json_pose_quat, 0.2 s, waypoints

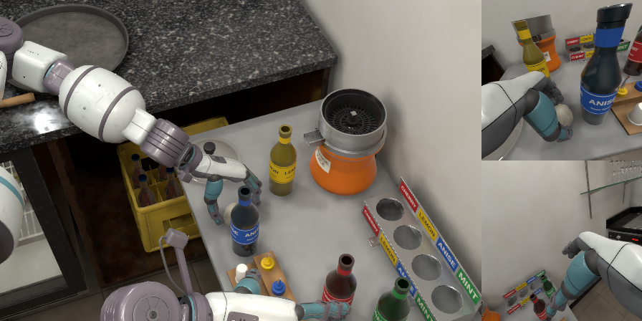R 632 -10 416, 49 56 -67, 82 -56 13, 119, tips 21 -14 152, 30 130 154, 6 130 155. L 570 411 31, 15 -35 -93, -92 -38 0, 66, tips 21 -15 153, 29 -101 154, 6 -102 154. Camera 521 -435 1264, 5 63 -78, 100 -7 0
{"right": {"position": [0.632, -0.010, 0.416], "rotation": [0.135, -0.795, -0.448, -0.386], "gripper": 0.119, "thumb": [0.021, -0.014, 0.152], "index": [0.030, 0.130, 0.154], "middle": [0.006, 0.130, 0.155]}, "left": {"position": [0.570, 0.411, 0.031], "rotation": [0.106, 0.815, -0.546, 0.160], "gripper": 0.066, "thumb": [0.021, -0.015, 0.153], "index": [0.029, -0.101, 0.154], "middle": [0.006, -0.102, 0.154]}}

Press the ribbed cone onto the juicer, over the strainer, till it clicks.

{"right": {"position": [0.631, -0.010, 0.416]}, "left": {"position": [0.570, 0.410, 0.029], "thumb": [0.021, -0.014, 0.153], "index": [0.029, -0.102, 0.154], "middle": [0.006, -0.101, 0.154]}}
